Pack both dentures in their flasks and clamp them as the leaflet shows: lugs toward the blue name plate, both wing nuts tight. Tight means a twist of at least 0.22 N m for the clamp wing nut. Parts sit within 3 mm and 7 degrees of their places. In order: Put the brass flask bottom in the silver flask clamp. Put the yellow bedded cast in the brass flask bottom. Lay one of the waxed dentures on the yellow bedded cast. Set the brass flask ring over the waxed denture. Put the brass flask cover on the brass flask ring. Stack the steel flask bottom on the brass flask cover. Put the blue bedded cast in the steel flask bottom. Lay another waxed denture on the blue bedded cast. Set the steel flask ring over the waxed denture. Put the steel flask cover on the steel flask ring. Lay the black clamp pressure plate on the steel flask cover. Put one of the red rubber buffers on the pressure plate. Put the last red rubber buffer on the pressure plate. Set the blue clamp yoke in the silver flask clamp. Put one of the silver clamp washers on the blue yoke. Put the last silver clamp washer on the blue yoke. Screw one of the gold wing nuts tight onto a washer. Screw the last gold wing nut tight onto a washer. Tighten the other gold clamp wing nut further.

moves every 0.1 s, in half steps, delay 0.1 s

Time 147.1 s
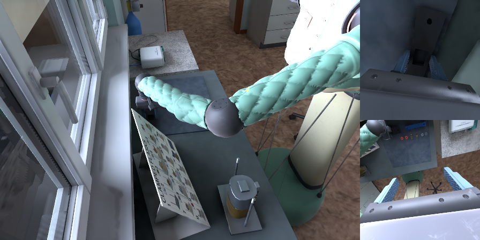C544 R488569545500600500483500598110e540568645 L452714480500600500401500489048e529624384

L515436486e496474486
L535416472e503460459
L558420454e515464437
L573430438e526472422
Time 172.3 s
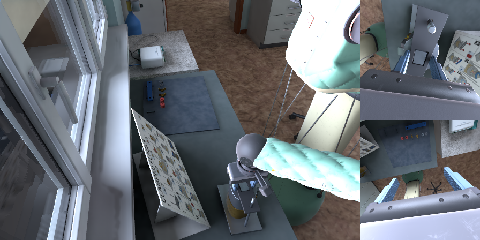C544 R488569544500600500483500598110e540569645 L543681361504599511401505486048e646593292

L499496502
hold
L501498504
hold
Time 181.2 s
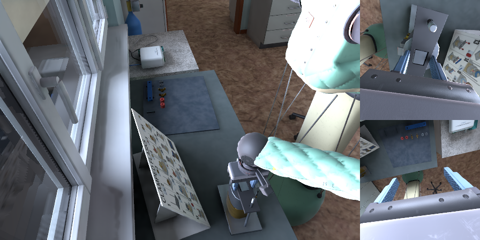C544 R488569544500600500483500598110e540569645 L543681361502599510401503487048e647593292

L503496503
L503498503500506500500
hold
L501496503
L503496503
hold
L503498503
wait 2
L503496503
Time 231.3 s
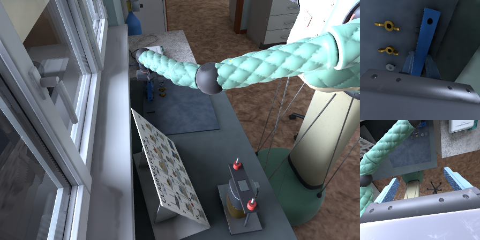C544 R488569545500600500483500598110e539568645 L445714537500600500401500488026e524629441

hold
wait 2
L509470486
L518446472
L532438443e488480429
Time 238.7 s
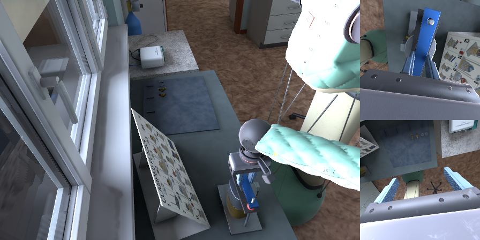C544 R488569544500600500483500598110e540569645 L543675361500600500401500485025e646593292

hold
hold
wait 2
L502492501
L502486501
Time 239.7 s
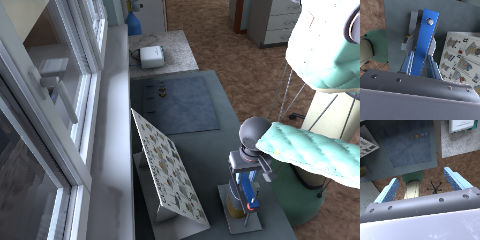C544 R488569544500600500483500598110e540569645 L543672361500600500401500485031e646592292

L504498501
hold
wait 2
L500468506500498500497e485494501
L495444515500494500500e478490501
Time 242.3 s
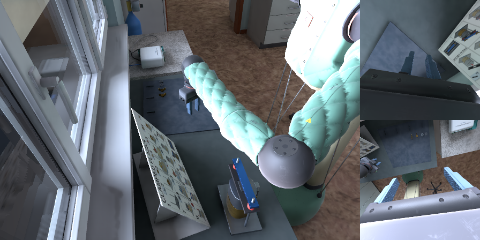C544 R488569545500600500483500598110e540569645 L503679456501600500422500438028e550613342

L460522601501484503500
L459522602500484500500
L459520602500484500500
L459520602501484503500e449524607
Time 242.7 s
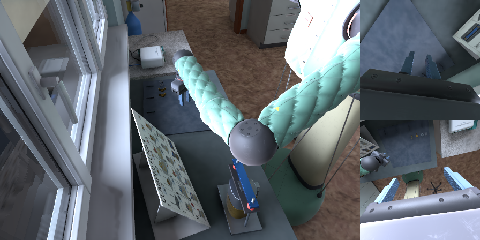C544 R488569545500600500483500598110e540569645 L494684477501600499429500430028e538619363

L460520601501484503500e456522606
L461520599501484503500e459522609
L462522601502484501500e464526613
L460522601502484501500e470526616
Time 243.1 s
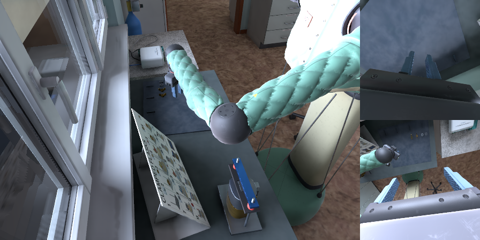C544 R488569545500600500483500598110e540569645 L485689498500600500438500422028e529623383

L458520600499486502500e475524618
L459520598499486502500e479518620
L459520602501484503500e482518625
L459520602501484503500e487516626
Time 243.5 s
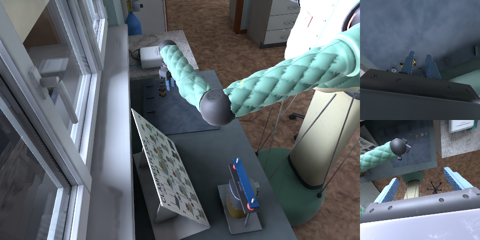C544 R488569545500600500483500598110e539568645 L476694519501600499447500415028e525626406

L459520602501484503500e494516631
L460520601502484501500e500512633
L463526593501484503500
L466532583501486503500
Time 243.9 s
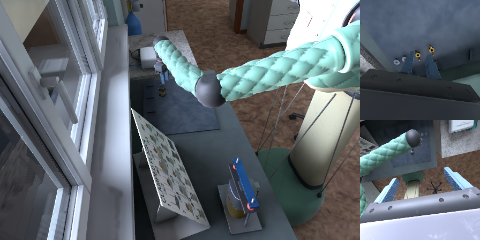C544 R488569545500600500483500598110e539568645 L467699541501600500457500410028e524628431

L477536558501490503500
L486536529501492503500
L496522507
L501506498
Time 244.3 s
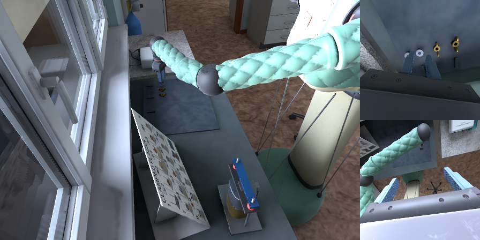C544 R488569545500600500483500598110e539568645 L462707552500600500464500407028e526632443

hold
L503496499500500500500
L503496499
L503500499
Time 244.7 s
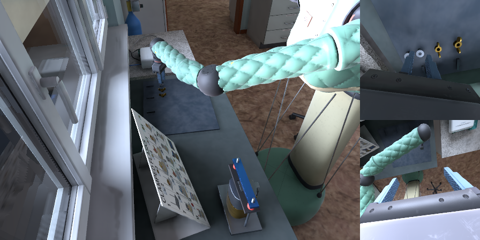C544 R488569545500600500483500598110e539568645 L462708552500600500464500407028e526632443

L501514496
L499526496
L501530496
L503522499e508510528
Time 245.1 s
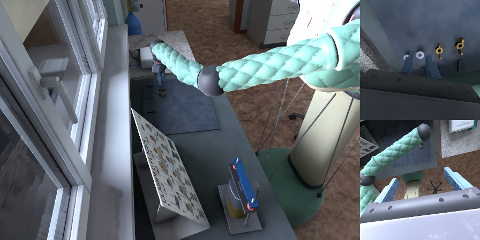C544 R488569545500600500483500598110e539568645 L462712551500600500464500407028e527634444

L503510499
hold
L503496499
hold
hold
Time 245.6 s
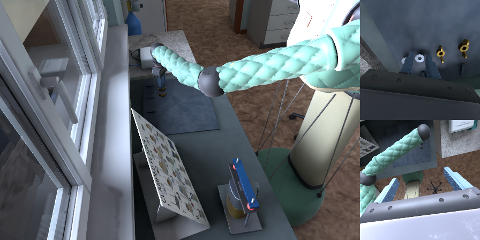C544 R488569545500600500483500598110e539568645 L462714551500600500464500407028e527635444

hold
L503496497
L502496494
L502496494
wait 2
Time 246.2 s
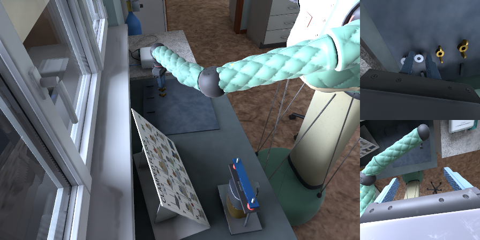C544 R488569545500600500483500598110e539568645 L462714551500600500464500407028e527635444

L503496499500500500472
hold
hold
hold
hold
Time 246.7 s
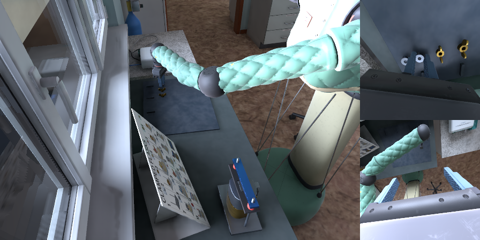C544 R488569545500600500483500598110e539568645 L462714551500600500464500407020e527635444

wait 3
L507472485
L514448471
L524438441
L537452415e491490413
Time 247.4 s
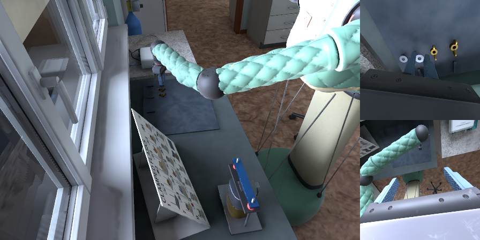C544 R488569545500600500483500598110e539568644 L464707545499600500464500407020e525632434

L541462398e496490393
L544466394e502494393
L544470394e509500398
L544472394e513496399
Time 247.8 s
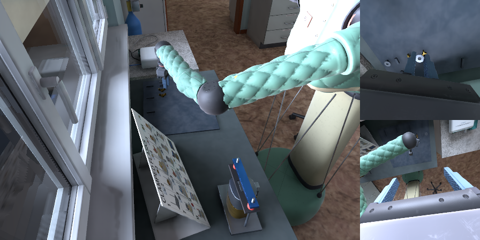C544 R488569544500600500483500598110e539568645 L473700524499600500464500407020e525630409

L543472396e516494402
L545472397e520494403
L546472393e525492401
L544472393e529490402
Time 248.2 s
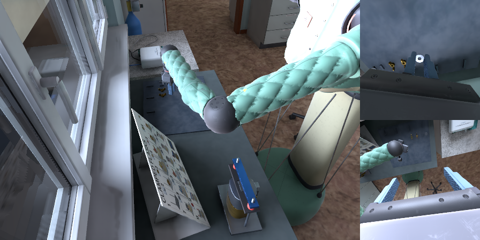C544 R488569545500600500483500598110e539568645 L481695503499600500464500407020e530628386

L544470394e532488405
L544472394e537490407
L544470393e542486406
L544472393e546484406
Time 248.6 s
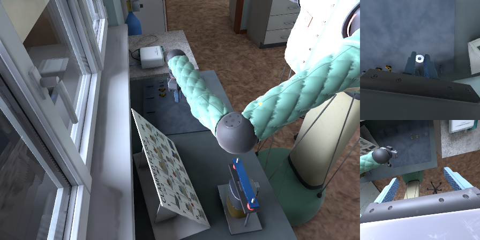C544 R488569545500600500483500598110e540568645 L490689481499600500464500407020e538624364

L544472393e549484409
L544472394e553482412
L544472394e556480413
L543472396e560478417
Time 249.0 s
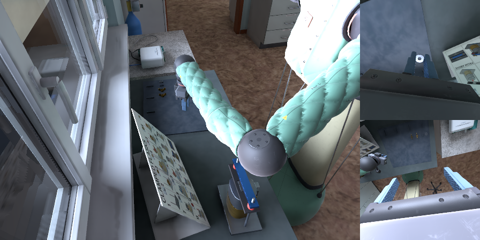C544 R488569545500600500483500598110e540569645 L499684460499600500464500407020e550620344

L544472393e566476417
L542470394
L541472396
L543472396
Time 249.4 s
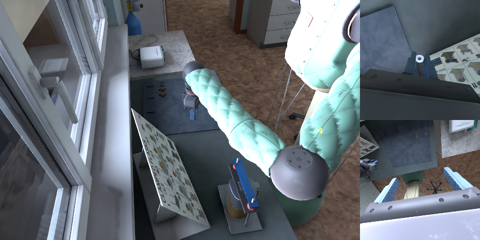C544 R488569545500600500483500598110e540569646 L507678438499600500464500407020e566614326

L544472394
L544472394e586470432
L544472394e589466435
L544470394e595466437
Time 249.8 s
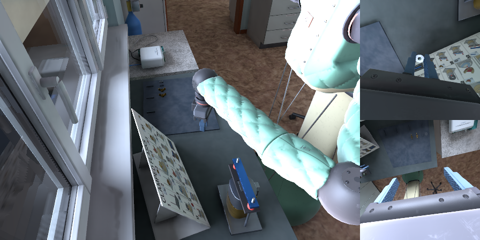C544 R488569545500600500483500598110e540569646 L516673416499600500464500407020e586608311

L543472396e594472447
L541472396e596474452
L544472394e599470457
L543472396
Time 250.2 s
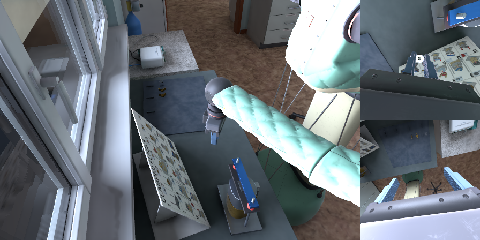C544 R488569544500600500483500598110e540569646 L525667395500600500464500407020e608601300

L544472394
L544474394
L544478394
L544482394
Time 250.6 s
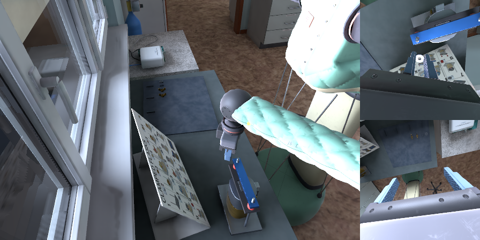C544 R488569544500600500483500598110e540569646 L534662373500600500464500407020e632595293

L543488396
L541492396
L540498399
L539508410
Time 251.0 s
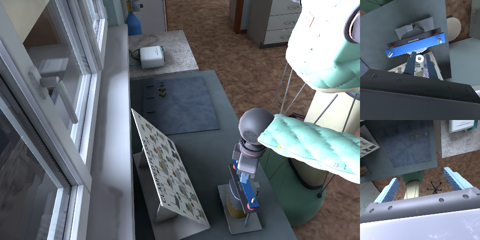C544 R488569544500600500483500598110e540569645 L541661354500600500464500407020e649591292

L529520434
L516528465
L506520487
hold
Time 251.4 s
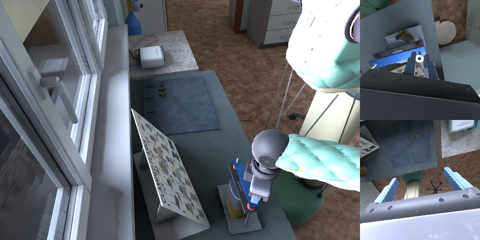C544 R488569544500600500483500598110e540569645 L546666342500600500464500407020e660588292

hold
L503496503
hold
hold
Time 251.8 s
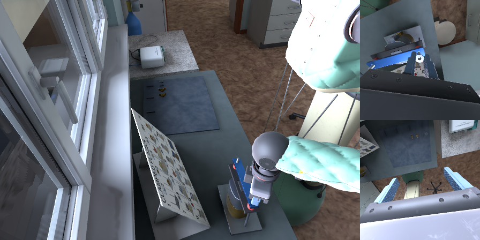C544 R488569544500600500483500598110e540569645 L547666342500600500464500407020e661588292

hold
L500498506
hold
hold
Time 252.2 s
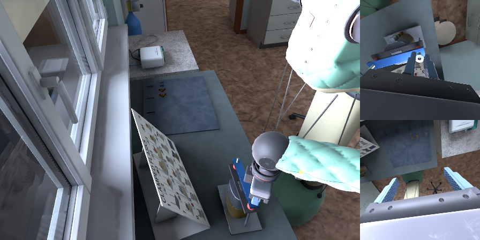C544 R488569544500600500483500598110e540569645 L546667342500600500464500407020e661588292

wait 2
R503498503 L504498501
L504500501
L504504501
L501504503
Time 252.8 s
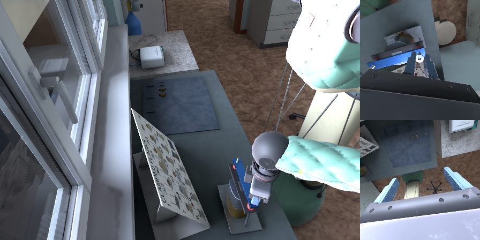C544 R488569544500600500483500598110e540569645 L547667342500600500464500407020e661588292

L501504503
L501502503
hold
hold
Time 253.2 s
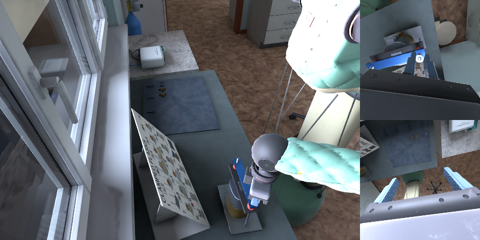C544 R488569544500600500483500598110e540569645 L547668342500600500464500407020e661589292

hold
L503506503
L503516503
L501518503
L501510503
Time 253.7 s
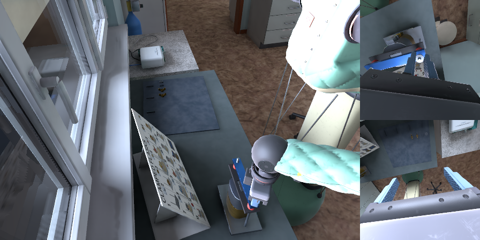C544 R488569544500600500483500598110e540569645 L547671342500600500464500407020e660589292

L501502503
hold
hold
L501496503500500500515
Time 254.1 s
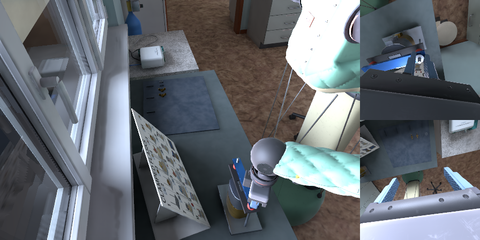C544 R488569544500600500483500598110e540569645 L547672342500600500464500407020e660589292

L502496501500500500508
hold
hold
hold
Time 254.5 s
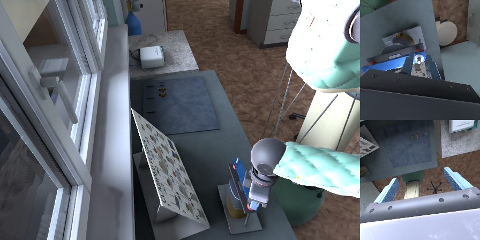C544 R488569544500600500483500598110e540569645 L547672342500600500464500407028e660589292

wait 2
L501492503
L501482503
L500458506
L498436512
L490434535
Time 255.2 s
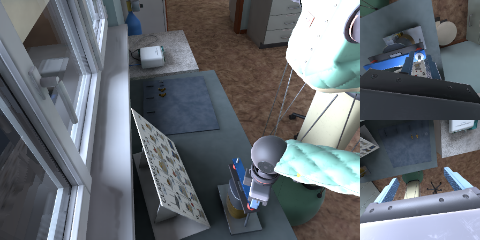C544 R488569544500600500483500598110e540569645 L547669342500600500464500407028e660589292

L483450558
L470474585e414514499
L461492603
L457504610
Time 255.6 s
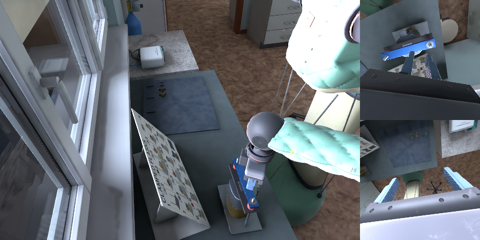C544 R488569544500600500483500598110e540569645 L541659356500600500464500407028e647590292

L461508611
L463508610
L464510608e378524525
L461512611
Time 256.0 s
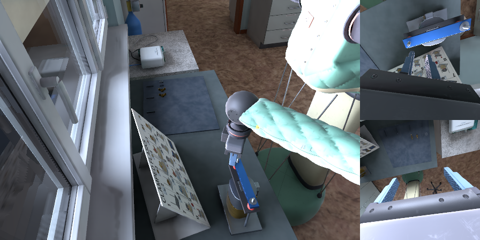C544 R488569544500600500483500598110e540569645 L533661378500600500464500407028e624596295

L462514607
L461520609
L460522607
L463522606e384532556
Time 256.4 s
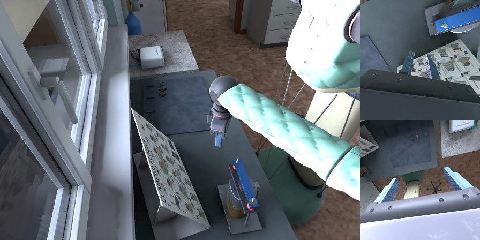C544 R488569544500600500483500598110e540569645 L524665400500600500464500407028e600603303

L462520607e387530561
L463520606e391530567
L462522607e393532574
L461522605
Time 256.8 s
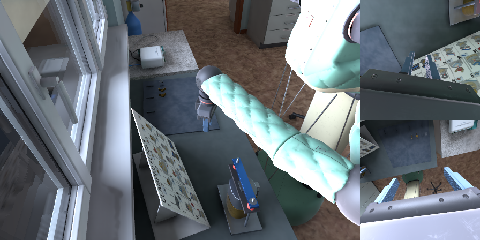C544 R488569545500600500483500598110e540569646 L515670422500600500464500407028e577608316

L461520605
L463522606
L463522604
L463522604e418524593
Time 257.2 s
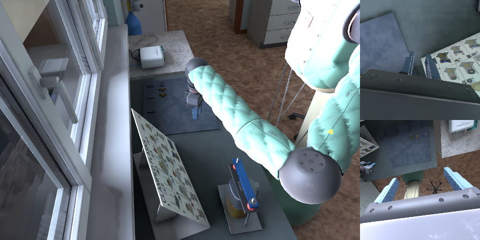C544 R488569545500600500483500598110e540569646 L506675444500600500464500407028e559615333

L463522606
L461520603
L464522602
L463522604
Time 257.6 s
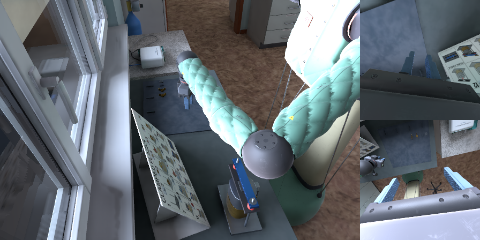C544 R488569545500600500483500598110e540569645 L498680466500600500464500407028e544620352

L463520604e444520606
L461520603e447514607
L461520605
L461520603
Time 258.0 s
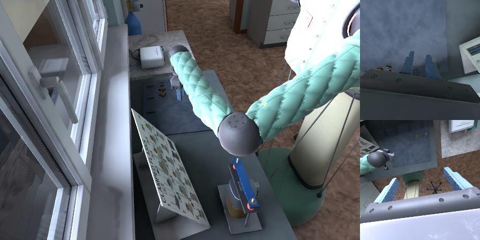C544 R488569545500600500483500598110e540569645 L489685488501600500464500407028e533623373

L461520605
L461520603e468516616
L463522604e471510617
L463522606
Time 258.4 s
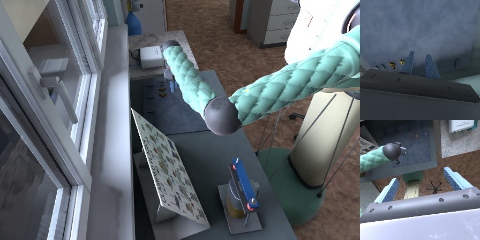C544 R488569545500600500483500598110e539569645 L480690510501600500464500407028e526625396

L461522603
L461520603
L461520603
L461520603e499504635
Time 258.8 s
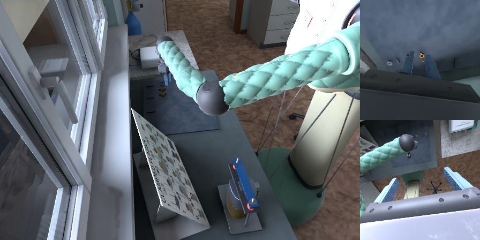C544 R488569545500600500483500598110e539568645 L472695532501600500464500407028e524628420

L461522603e503500642
L464526595
L469532587
L478536558
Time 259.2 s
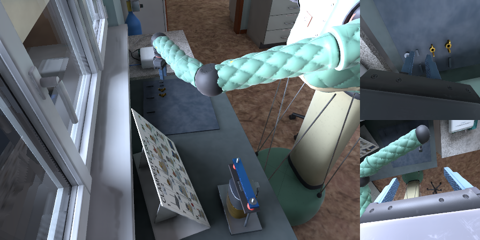C544 R488569545500600500483500598110e539568645 L464702554501600500464500407028e525628446

L488536530
L496522507
hold
L501498496
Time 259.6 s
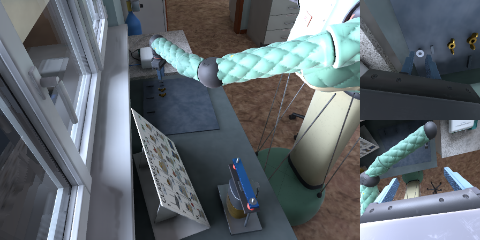C544 R488569545500600500483500598110e539568644 L461708560500600500464500407028e527631453

hold
L503500499
L503512499
L501526496
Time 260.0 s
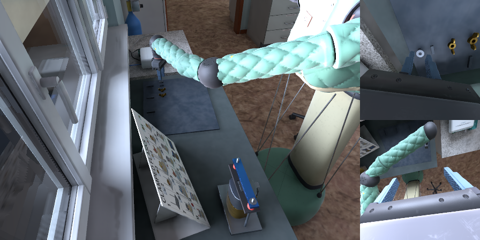C544 R488569545500600500483500598110e539568645 L461708560500600500464500407028e527631453

L501532496
L501524496
L503512497
hold
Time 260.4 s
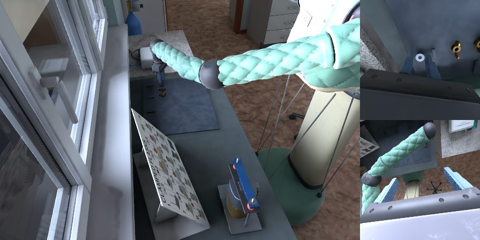C544 R488569545500600500483500598110e539568645 L461714560500600500464500407028e529634455

hold
hold
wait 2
L502496494
hold
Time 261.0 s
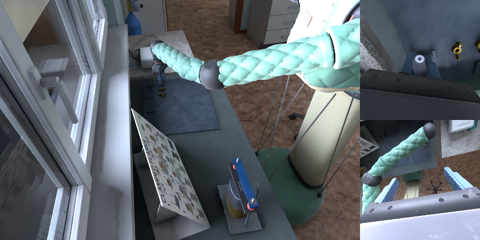C544 R488569545500600500483500598110e539568645 L461715560500600500464500407028e529634454

hold
hold
L503496499500500500472
Le504494525
hold
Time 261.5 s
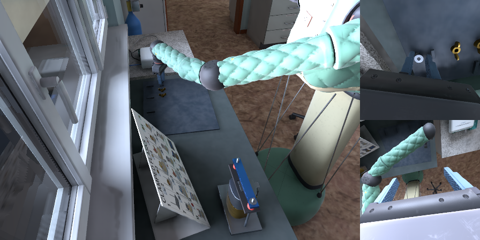C544 R488569545500600500483500598110e539568645 L461715559500600500464500407020e528634454

hold
hold
L503494497
hold
hold
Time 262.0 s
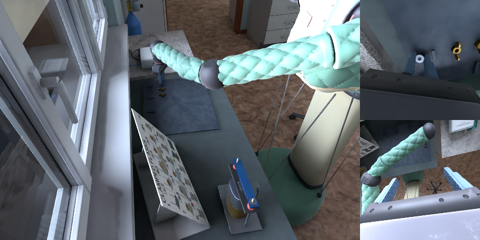C544 R488569545500600500483500598110e539568645 L461715559500600500464500407020e528633454

hold
L506470487
L513446473
L525440445
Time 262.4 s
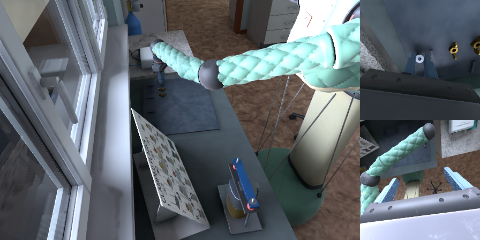C544 R488569545500600500483500598110e539568644 L462710557500600500464500407020e526631449

L537452420500500500500
L544460401e489496393
L545466397e494494392
L547470398e499494394
